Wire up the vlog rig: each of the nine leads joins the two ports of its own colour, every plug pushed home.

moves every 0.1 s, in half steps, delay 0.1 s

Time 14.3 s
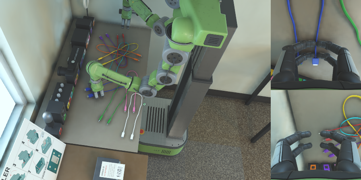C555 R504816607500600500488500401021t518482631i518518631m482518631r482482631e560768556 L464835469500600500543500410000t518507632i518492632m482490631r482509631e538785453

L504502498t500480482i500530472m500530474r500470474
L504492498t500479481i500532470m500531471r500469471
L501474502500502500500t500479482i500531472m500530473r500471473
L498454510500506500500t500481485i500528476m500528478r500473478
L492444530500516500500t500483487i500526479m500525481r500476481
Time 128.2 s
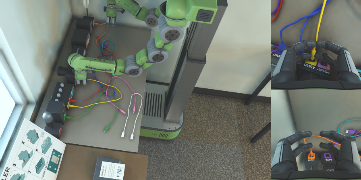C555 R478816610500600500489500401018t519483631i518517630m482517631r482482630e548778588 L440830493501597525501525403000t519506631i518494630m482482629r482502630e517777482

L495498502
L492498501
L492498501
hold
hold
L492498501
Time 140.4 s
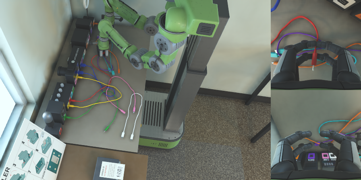C555 R476816589500600500489500401018t519483631i518517630m482517631r482482630e546778567 L465827543489599496470500595000t518508632i518495632m482494628r482505627e526771491

L502490499t500520500i500478499m500479503r500523504
L502492499501500497500t500519501i500478501r500519503
L501494497502500495500t500509500i500488501
L499494498504500489500t500502500
L501494497504500485500i500499500
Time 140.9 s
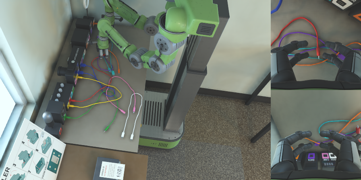C555 R476816589500600500489500401018t519483631i518517630m482517631r482482630e546778567 L465826543493600498470500595041t518529631i518472631m482473631r482528631e525770491

L501492497505500487500t500499500
L502492499503500492500
L501496497
hold
L501498497502500499500
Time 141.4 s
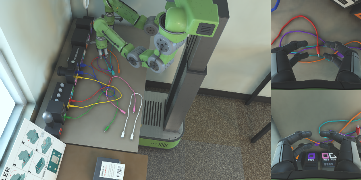C555 R476816589500600500489500401018t519483631i518517630m482517631r482482630e546778567 L465825543500600500470500595040t518528631i518472631m482473631r482528631e522769491

hold
hold
L500502500501496497500t500497500i500503500m500503500r500497500
L499506503501492493500t500495500i500505500m500505500r500495500
L495510504503486488500i500505500m500505500r500495500
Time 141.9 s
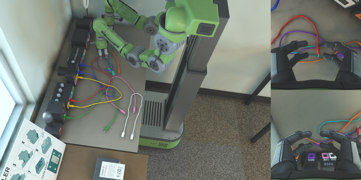C555 R476816589500600500489500401018t519483631i518517630m482517631r482482630e546778567 L465825544502600501467500595035t518525631i518474631m482475631r482526631e521768492

L496512506505484487500t500497500i500505500m500505500r500495500
L497514503505488491500t500498500i500505500m500505500r500495500
L501518502505494496500t500498500i500505500m500504500r500495500
L504524498t500497500
L504526500500498500500t500497500
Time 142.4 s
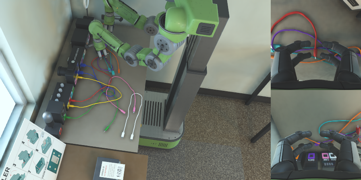C555 R476816589500600500489500401018t519483631i518517630m482517631r482482630e546778567 L465830545509599504460500591024t518521631i518481631m482481631r482519631e518768492

L504522500t500499499i500503499m500503499r500496499
L503514501500500500500t500495497i500510495m500510495r500490495
Lt500500499i500502499m500502499r500498499
L501500497t500499501i500497501m500497501r500503501
Lm500494503r500506503
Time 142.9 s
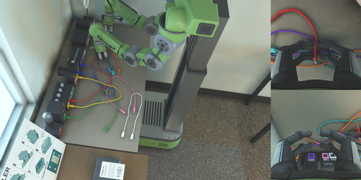C555 R476816589500600500489500401018t519483631i518517630m482517631r482482630e546778567 L465833545510599504459501591015t518518629i518487628m482486628r482513629e518769493

Lm500497502
Lr500502500
Lt500497500i500501500m500501500r500499500
Lt500494500i500505500m500505500r500495500
Lm500505500r500495500
Lt500496500i500505500m500505500r500495500
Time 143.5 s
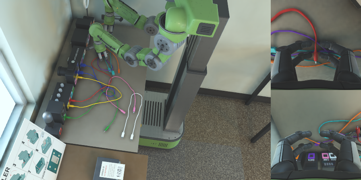C555 R476816589500600500489500401018t519483631i518517630m482517631r482482630e546778567 L465833545510599504459500591013t518514631i518484630m482484631r482516631e518769493

Lt500497500i500505500m500505500r500495500
Li500505500m500505500r500495500
Lt500497499i500505500m500500499r500500499
Lt500496500i500505500m500500499
Lt500496500i500505500r500500499
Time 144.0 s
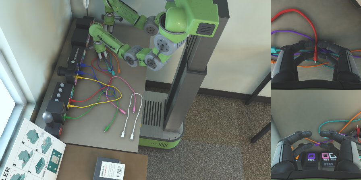C555 R476816589500600500489500401018t519483631i518517630m482517631r482482630e546778567 L465833545510599504459500591003t518510631i518491631m482487631r482513631e518769493

Lt500496500i500506500
Lt500495499i500506499
Lt500498498i500504498m500502499r500498499
Lt500489491i500517487m500516490r500484490
Lt500481484i500528476m500527480r500473480
